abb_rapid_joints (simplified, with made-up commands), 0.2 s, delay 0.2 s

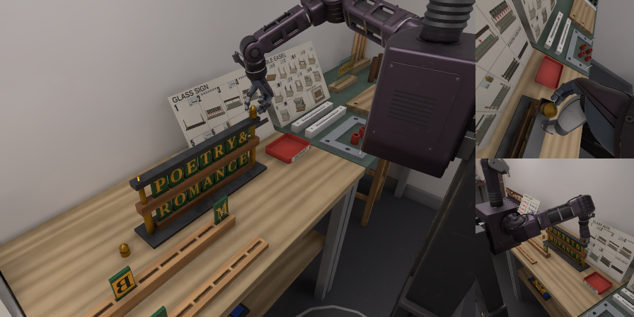R joints 106 25 -129 85 106 -73 164, 531 -139 241, 16 38 -91, -37 -83 -41, 39, tips 13 15 104, 19 67 105, 6 64 105, -8 34 52, -18 33 48. Torso joints 849. Base. Camera -36 652 729, 51 -64 -58, -78 -62 -1
MoveAbsJ [106.4,25.4,-129.5,84.6,106.4,-72.8,164.1], v10, fine, tool0;
g_MoveTo 38.6;
Set_thumb [13.4,14.5,104.3];
Set_index [19.3,67.3,104.8];
Set_middle [5.6,64.2,104.9];
Set_ring [-8.0,34.1,52.3];
Set_little [-17.9,33.2,47.6];
Set_torso [848.9];
Set_base [0.0,0.0,0.0];

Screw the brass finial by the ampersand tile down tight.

MoveAbsJ [106.0,29.1,-127.7,88.8,94.8,-67.9,123.4], v100, fine, tool0;
g_MoveTo 36.9;
Set_thumb [13.5,15.0,104.2];
Set_index [19.6,63.8,104.8];
Set_middle [5.6,63.9,104.9];
Set_ring [-8.0,34.2,54.9];
Set_little [-17.9,33.2,48.6];
Set_torso [849.9];
Set_base [0.1,-0.1,0.0];
